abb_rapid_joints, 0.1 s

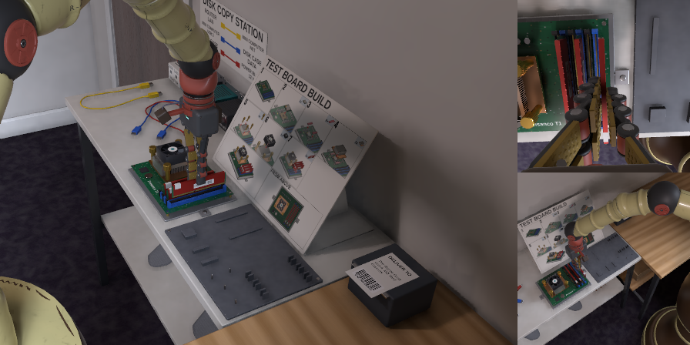R joints -35 44 27 64 0 45 40, 610 403 82, -1 -1 -100, -9 -100 1, 5. Torso joints 265. Camera 42 -562 830, 51 67 -55, 81 -58 4
MoveAbsJ [-34.7,43.8,26.8,64.3,0.1,45.2,39.7], vmax, fine, tool0;
g_MoveTo 5.1;
Set_torso [265.0];

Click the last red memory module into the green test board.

MoveAbsJ [-35.2,44.8,26.7,63.5,0.4,44.9,39.9], vmax, fine, tool0;
g_MoveTo 0.0;
